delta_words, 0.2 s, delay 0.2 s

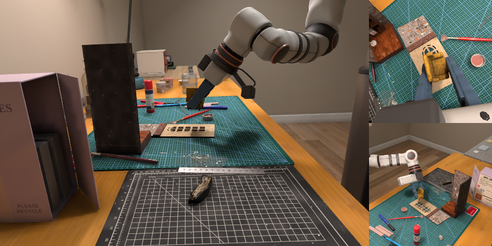R 17 148 617, -57 79 24, 38 -1 93, 29. Camera 228, -1 31 95, 100 4 0

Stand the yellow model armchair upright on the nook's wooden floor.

R left 53 down 3 near 54 ccw 17 close 2
